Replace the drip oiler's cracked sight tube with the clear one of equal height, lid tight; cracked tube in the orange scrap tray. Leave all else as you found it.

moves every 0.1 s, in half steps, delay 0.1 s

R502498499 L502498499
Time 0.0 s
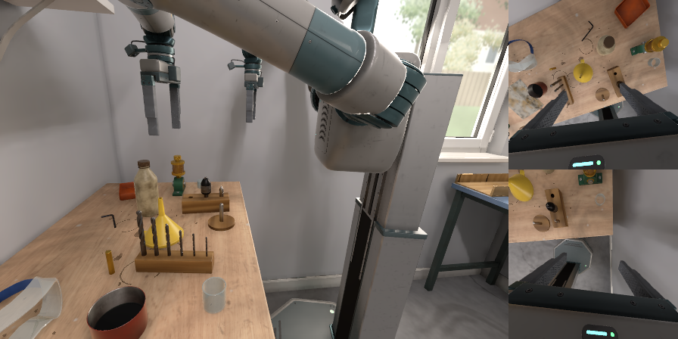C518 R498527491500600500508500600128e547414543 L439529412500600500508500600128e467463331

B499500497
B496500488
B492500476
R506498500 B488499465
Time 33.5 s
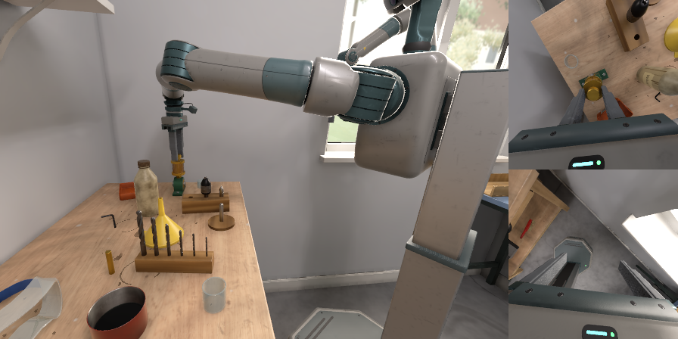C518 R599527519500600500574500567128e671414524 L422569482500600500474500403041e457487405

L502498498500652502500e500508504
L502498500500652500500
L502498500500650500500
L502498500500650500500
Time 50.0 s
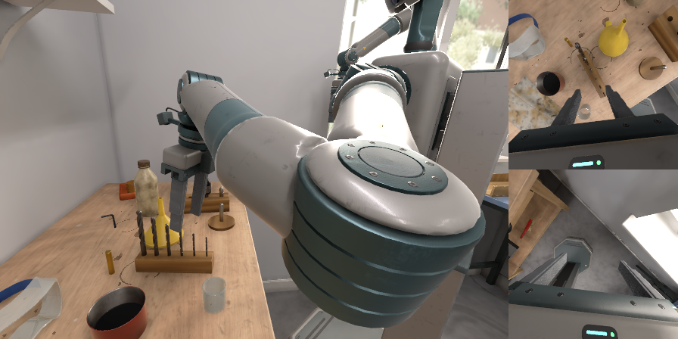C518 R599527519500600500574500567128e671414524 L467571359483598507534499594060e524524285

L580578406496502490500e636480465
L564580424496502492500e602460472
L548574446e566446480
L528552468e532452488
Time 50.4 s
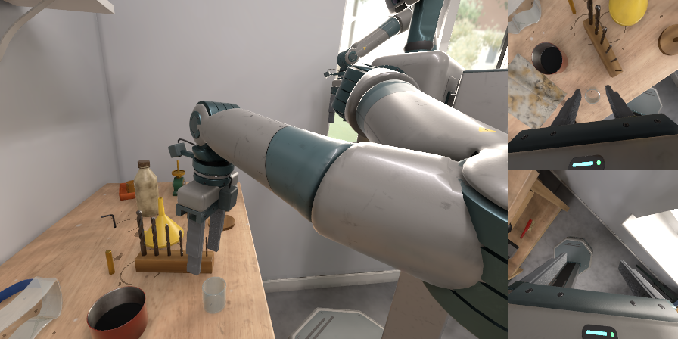C518 R599527519500600500574500567128e670414524 L480583344489599505535499594060e545522279

L514528484498500498500
hold
hold
hold
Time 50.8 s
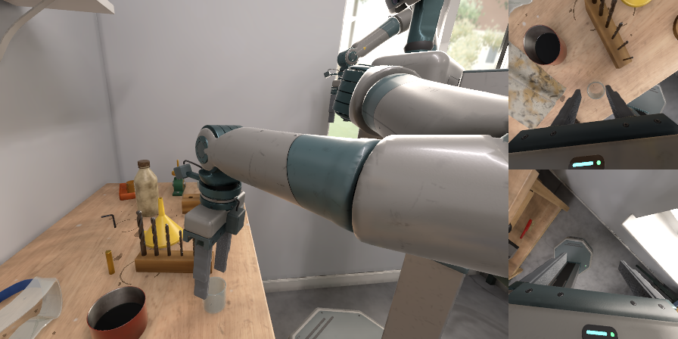C518 R599527519500600500574500567128e670414524 L483590340490599504535500594060e549516277

hold
L508522506500500500520e490480498
L512544512e476460498
L512558510e468450498
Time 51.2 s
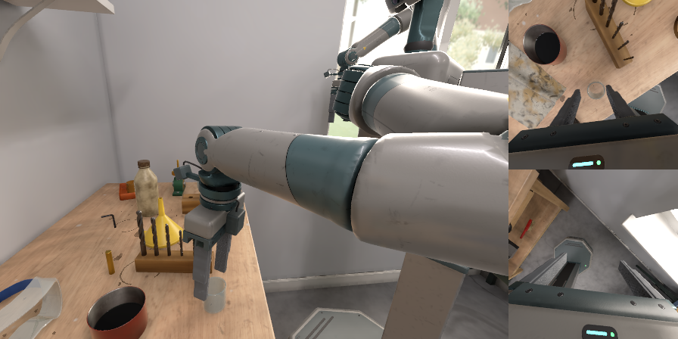C518 R599527519500600500574500567128e670414524 L483591340490599504535500594078e549516277

L508556506
L504540502
hold
hold
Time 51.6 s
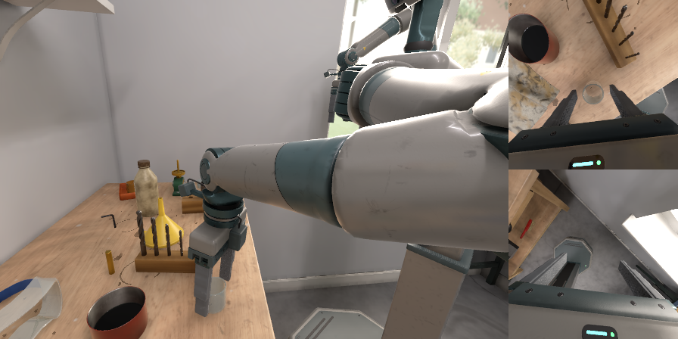C518 R599527519500600500574500567128e670414524 L484600341491599504535500594080e544510277

hold
hold
L504498500500500500463
hold
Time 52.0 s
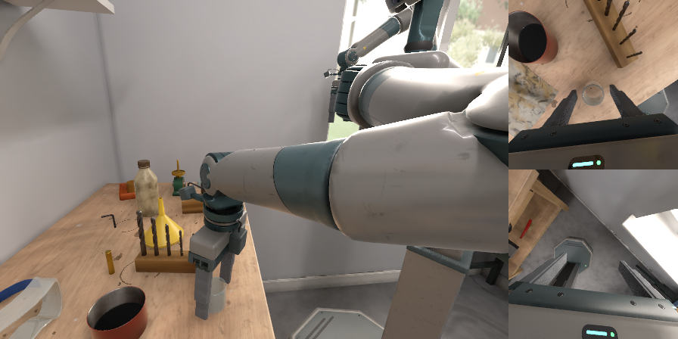C518 R599527519500600500574500567128e670414524 L484601341490599504535500594080e544510277

hold
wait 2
L502492500500500502495
L502484500
L500460502
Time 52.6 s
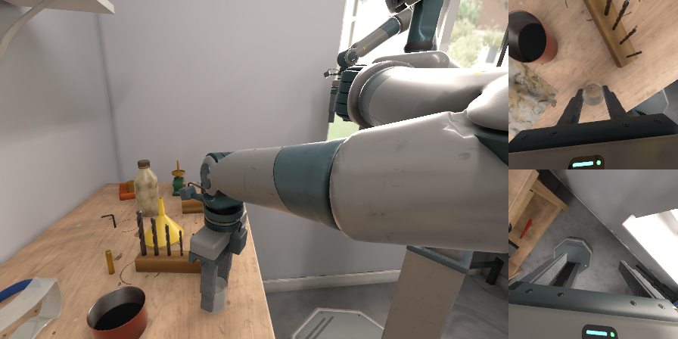C518 R599527519500600500574500567128e670414524 L484601341490599504535500594047e544510277

L500432506500502500500e502474498
L494400518500504500500e492472500
L490380532e474470504
L480374554500506500500e444474510
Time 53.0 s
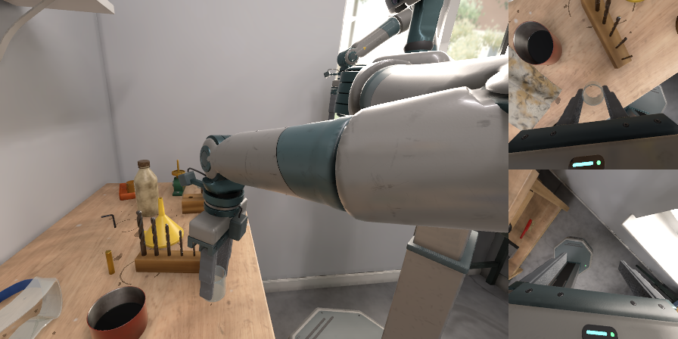C518 R599527519500600500574500567128e670414524 L484594341490599504536500593047e545506277

L472378574e412476518
L462390592500506500500e380478530
L456402606500506500500e356486545
L452416618500506498500e340490559
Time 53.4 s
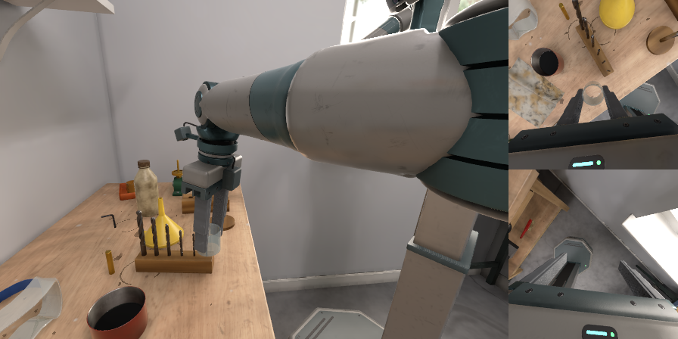C518 R599527519500600500574500567128e670413524 L479573352490599504538500592047e533502279

L449428626500506500500e334490573
L447442632e334490587
L445450634502506500500
L445458636502506500500
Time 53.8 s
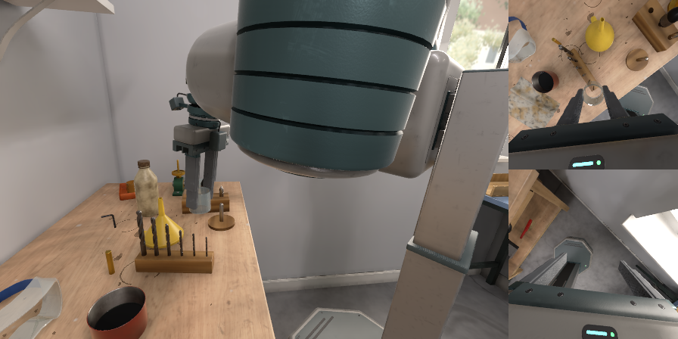C518 R599527519500600500574500567128e670414524 L471561371491599504541501591047e507501289

L445464636
L445472638500506502500
L443478640
L443484640500506502500
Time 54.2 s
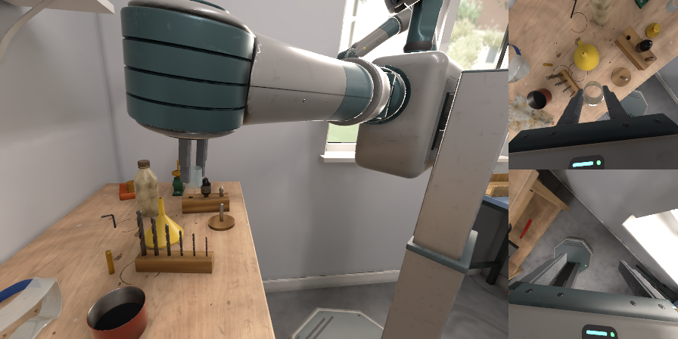C518 R599527519500600500574500567128e671414524 L461555392491600504544500590047e484499307

L441486642
Re500500502 L443490640502506502500e417492634
L443494640
L443498638502506502500
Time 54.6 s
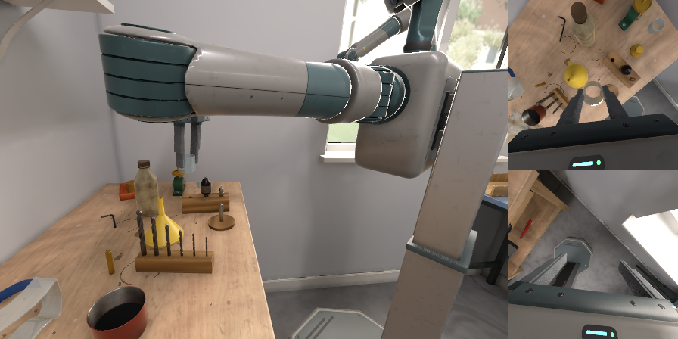C518 R599527519500600500574500567128e671414524 L453553412491600504546500589047e468498329

L443500638
L441504638502506502500
L441508640502506502500e461498638
L441510640
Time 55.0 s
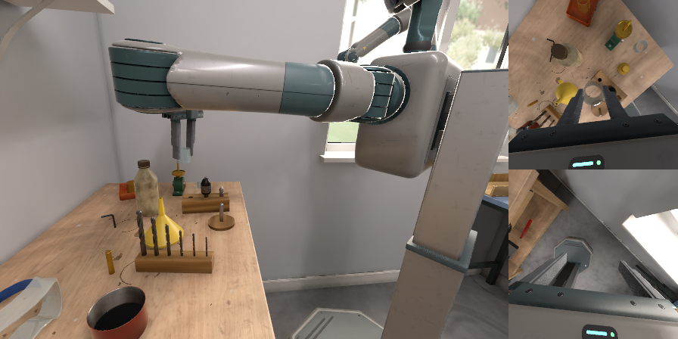C518 R599527519500600500574500567128e671413524 L442553437491600505549500587047e458497350

L441512640500506502500
L441516638
L443520636500506502500
L445526630
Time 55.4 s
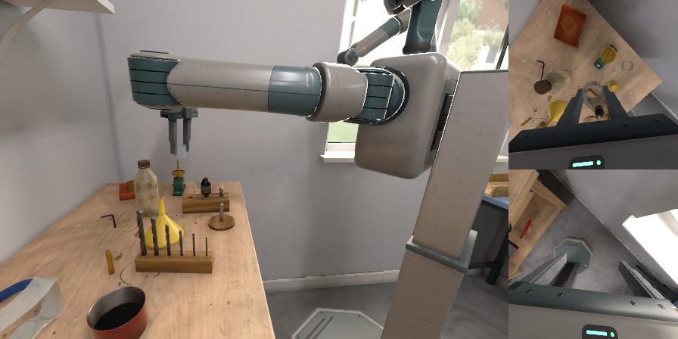C518 R599527519500600500574500567128e671414523 L432556459492600505551500586047e454497373

L449534620502504504500
L462552590502504504500
L474570556
L486574526502502502500
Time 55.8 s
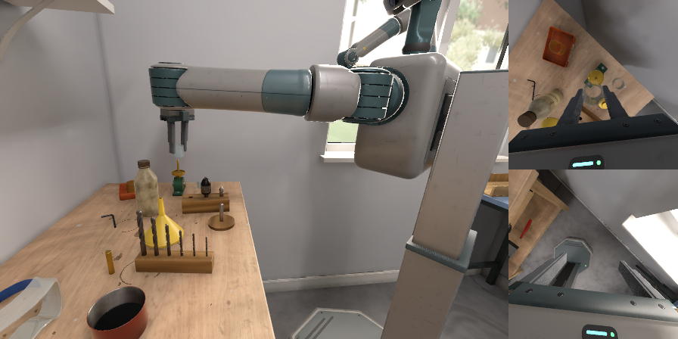C518 R599527519500600500574500567128e671414523 L424561479492600505553500585047e454499394

L494566508
L498544500
hold
hold
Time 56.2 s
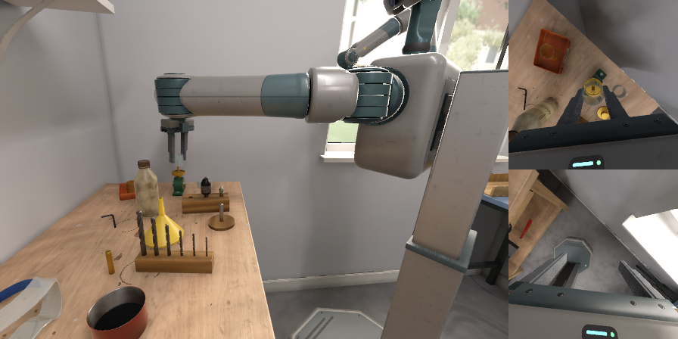C518 R599527519500600500574500567128e672414523 L422572483491599505554500584047e454505398

hold
hold
L502498498
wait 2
L502512498
L502524498
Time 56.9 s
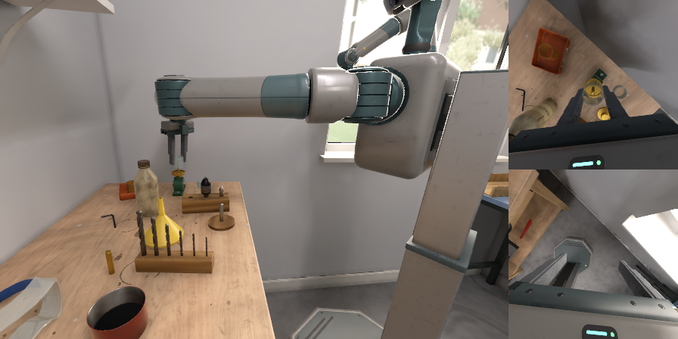C518 R599527519500600500574500567128e672414523 L422573483491599506554500584047e455505398

L502530498
L502526498
L502522498
L502516498
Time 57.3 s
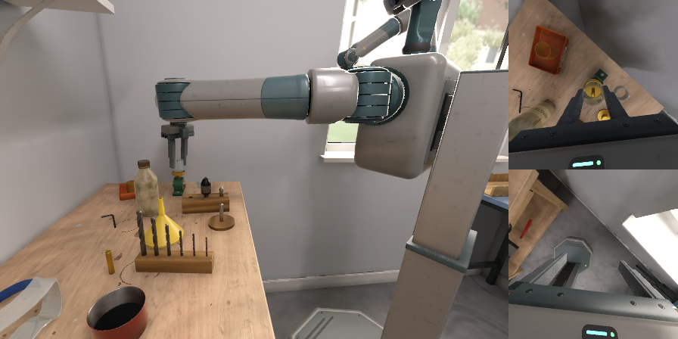C518 R599527519500600500574500567128e672414523 L422577483491599506554500584047e455507398

L502510498
hold
hold
hold
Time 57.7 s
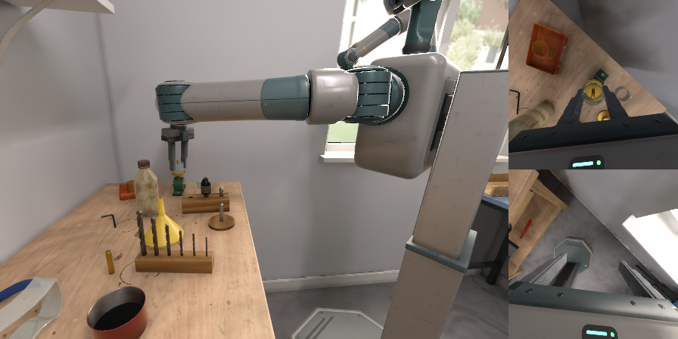C518 R599527519500600500574500567128e672414523 L422580482491599506554500584047e455508398

L502484500500500500517
L504468500
L504440500500498500500
L510426496500492500500
L530444486500480498500e498472490
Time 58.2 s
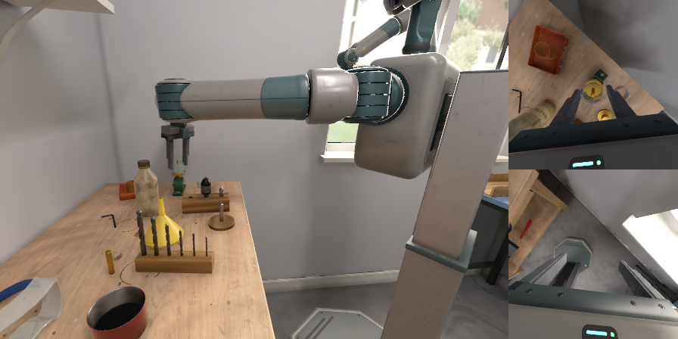C518 R599527519500600500574500567128e671414523 L422576483491599506554500584064e455507398

Re492496506 L552474478498468496500e498484482
L568506470498458494500
L574528468498452494500
L576538468498450494500
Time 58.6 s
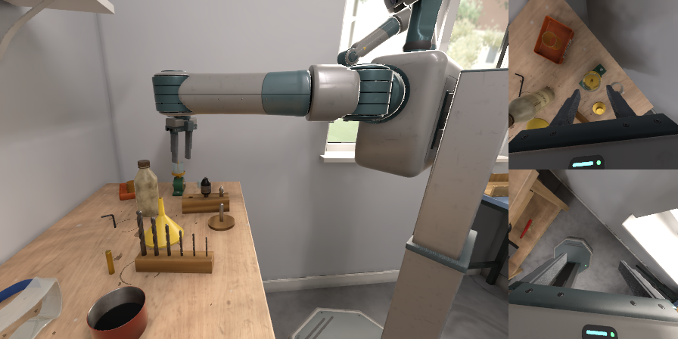C518 R599527519500600500574500568128e671413524 L428570480492600504541500591064e454503394

L576544468498450494500
L574546470498450492500
L572550472498450492500
L568554472500448492500
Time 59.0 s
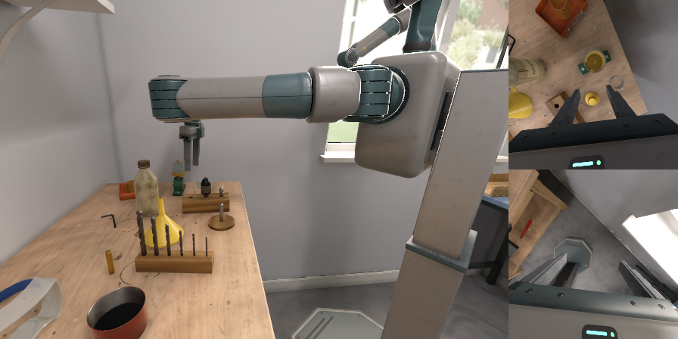C518 R599527519500600500574500567128e671414524 L438576476494600501518500598064e454507390

L566558474500450492500
L556562478500452494500
L546562482500458494500
L530546488500470496500
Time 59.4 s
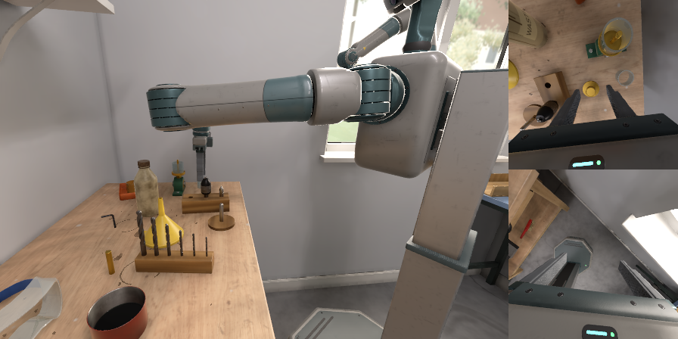C518 R599527519500600500574500567128e671414524 L449585472498600500490500599064e454512386

hold
L508510498
L504502498
hold
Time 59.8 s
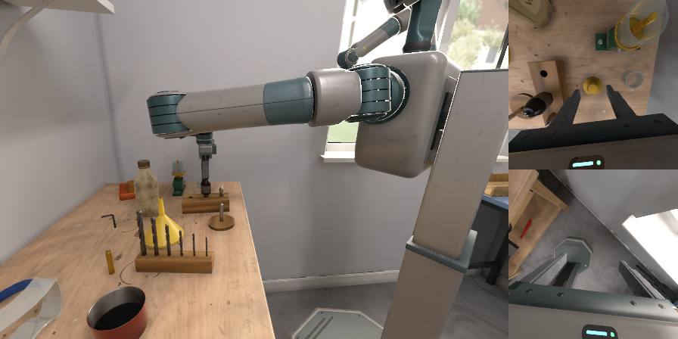C518 R599527519500600500574500567128e671414524 L453592470500600500474500597064e455515386

hold
L502520498502484500496
L504540496502470500500
L504550496500470500500
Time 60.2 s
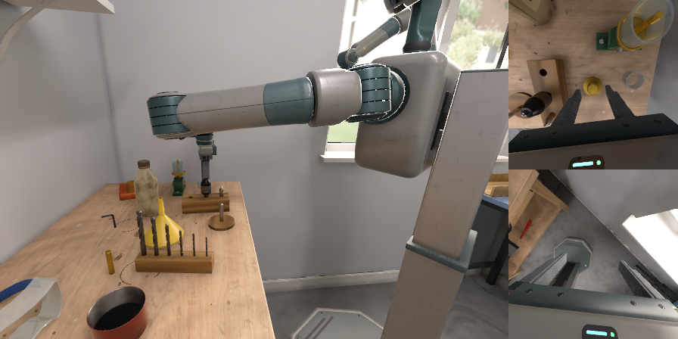C518 R599527519500600500574500567128e671414524 L453594470500600500470500595060e455516385

L502546498
L502530500
L502516500
L502504500
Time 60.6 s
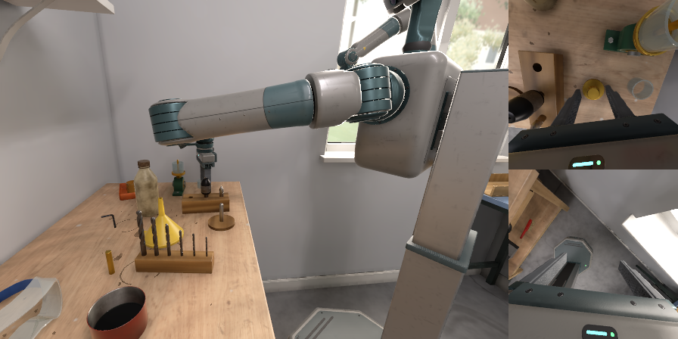C518 R599527519500600500574500567128e671414524 L454601470500600500460500592060e455519386

hold
hold
L502498498500500500460
L502498498500500500460
L502498498500500500460
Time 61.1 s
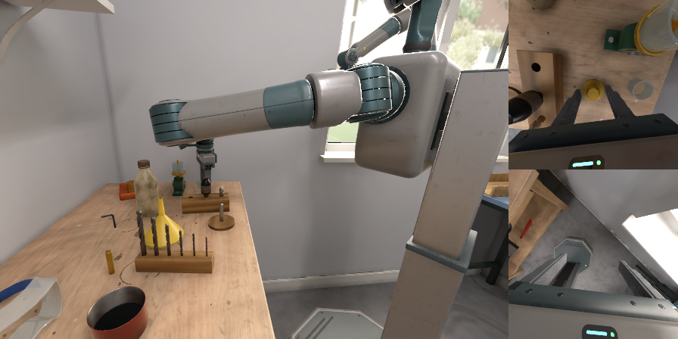C518 R599527519500600500574500567128e671414524 L454602470500600500460500592055e455520386

L502498500500500500472
L502496500500498500500
L502494500500484500500
L502486500502468500500
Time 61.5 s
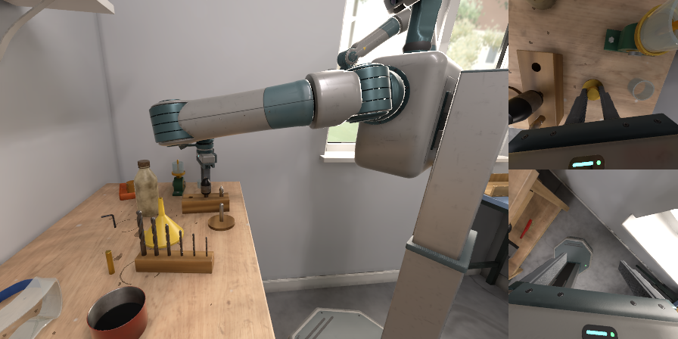C518 R599527519500600500574500567128e671414524 L454602470500600500459500591028e455520386

L502468500502456500500
L500448500500450500500e496476500
L492420502500448500500
L482396506500448500500
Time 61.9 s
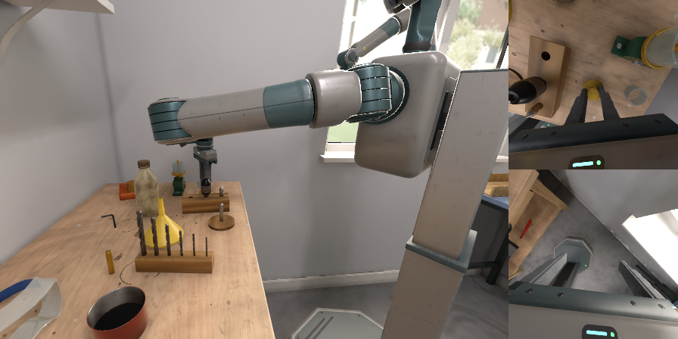C518 R599527519500600500574500567128e671414524 L453597470500600500439500579028e455519385

L468382512500448500500
L454380518500448500500
L438384524500448500500
L426392530500446500500
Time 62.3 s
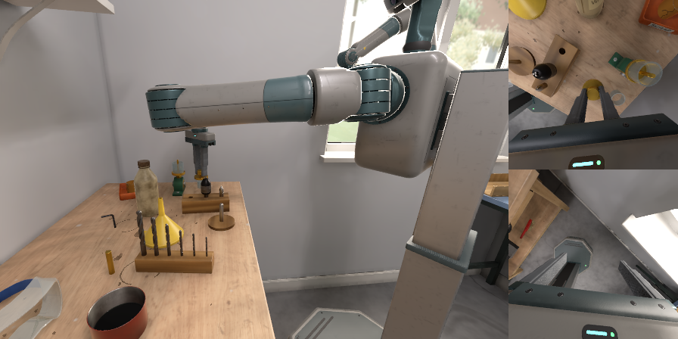C518 R599527519500600500574500567128e671413524 L448579472500600500419500558028e454511386

L416402534500446500500
L408416538500448502500
L406434538500448502500
L412454536500450502500
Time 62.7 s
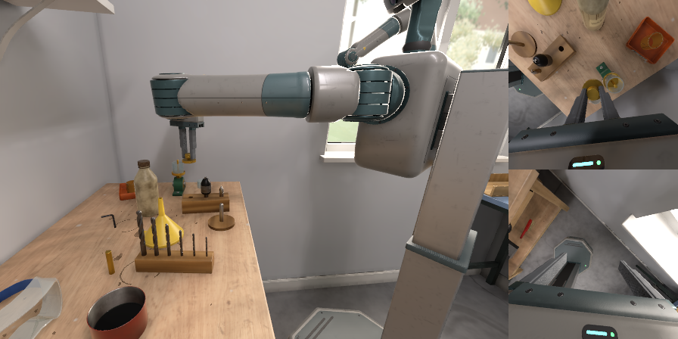C518 R599527519500600500574500567128e671413524 L434565478501600500405501532028e454504393

L432484528500464502500
L454510518
L476518508
hold
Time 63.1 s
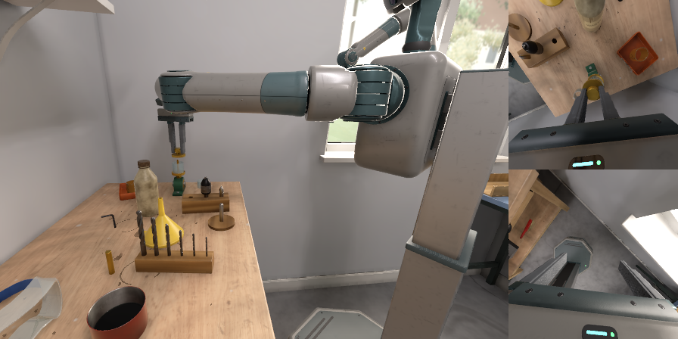C518 R599527519500600500574500567128e671413524 L423562482501600500401501514028e455502403

hold
hold
hold
L502506500500484500500
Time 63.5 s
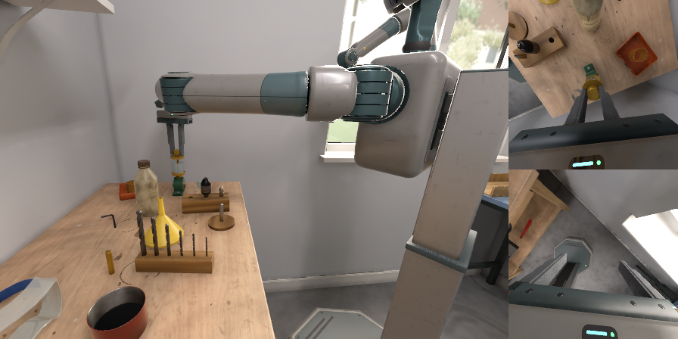C518 R599527519500600500574500567128e671413524 L422564482500600500401500513028e455502403

L502514500500466500500
L502518500500454500500
L502518500500452500500
L504516500500464500500
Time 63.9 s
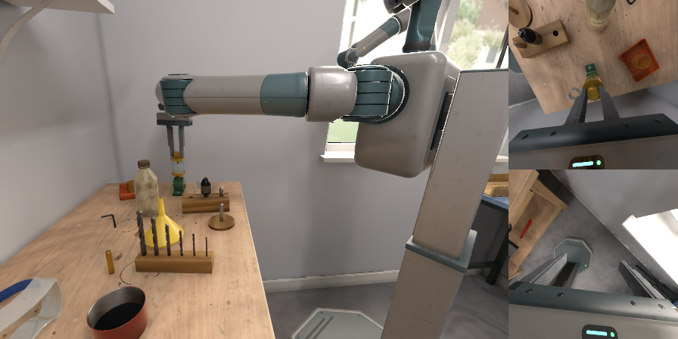C518 R599527519500600500574500567128e671413524 L422566482500600500400500500028e456504404

L504514498500486500500
L504508498500536502500
L502504498500584502500
L504500498500618500500
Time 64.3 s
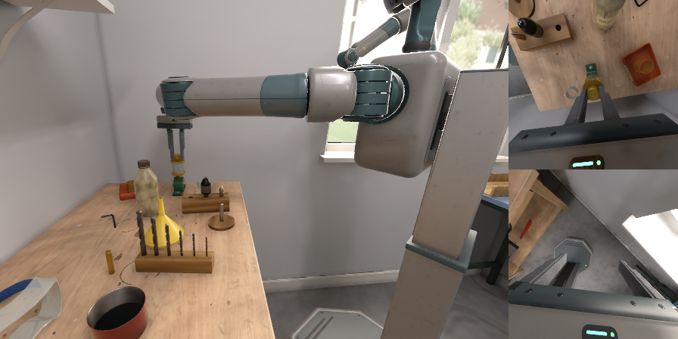C518 R599527519500600500574500567128e671413524 L422569483500600500400500496028e456505404

L504500498500634500500
L504500498500640500500
L502500498500642500500
L502500498500642500500
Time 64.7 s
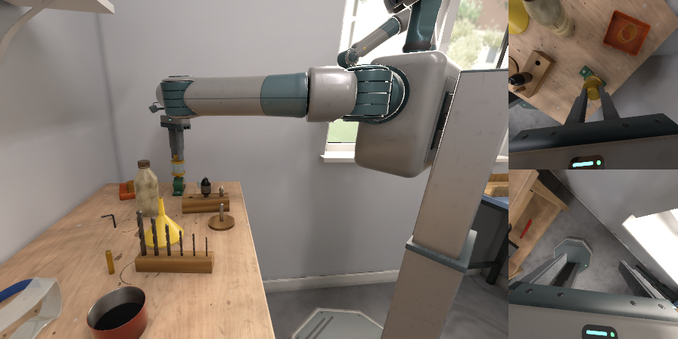C518 R599527519500600500574500567128e671413524 L422569483500600500422500563028e456505404

L502500498500644502500
L502500498500644502500
L502500498500644502500
L502500498500642502500
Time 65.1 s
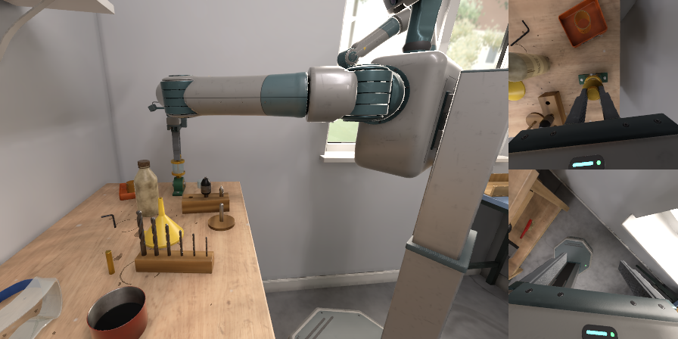C518 R599527519500600500574500567128e671413524 L422569482500600500490500599028e456504404

L502500498500642500500
L502500498500644500500
L502500498500636500500
L502500498500600500500
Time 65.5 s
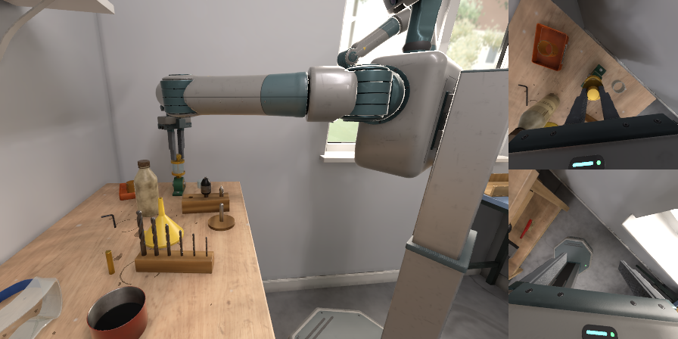C518 R599527519500600500574500567128e671413524 L422569482500600500563500578028e456504404

hold
hold
hold
hold
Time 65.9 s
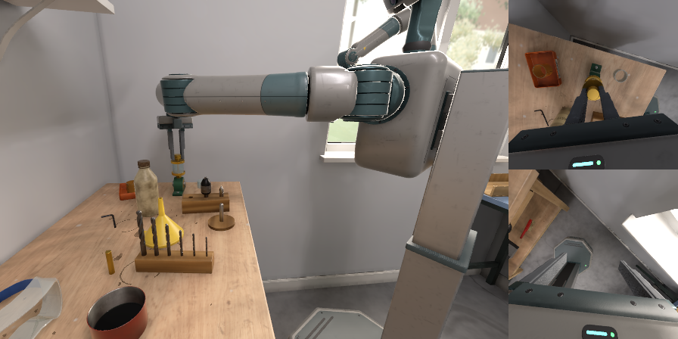C518 R599527519500600500574500567128e671413524 L422569482500600500585500552028e456504404

hold
L502496498500500500500
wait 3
L502498500500454500512
L502500500500408500500
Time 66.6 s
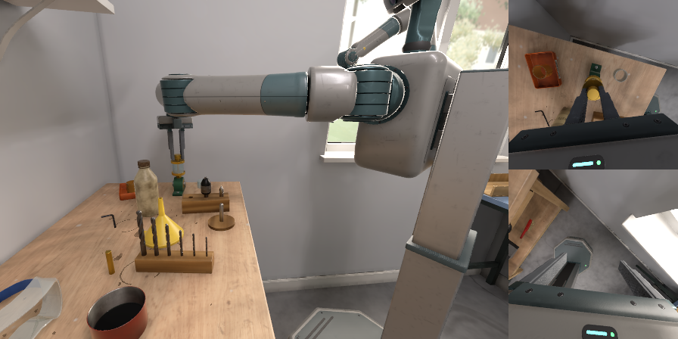C518 R599527519500600500574500567128e671413524 L422569482500600500585500553028e455504404

L502500500500372500500
L504500500500358500500
L502498500500352500500
L502498498500350500500
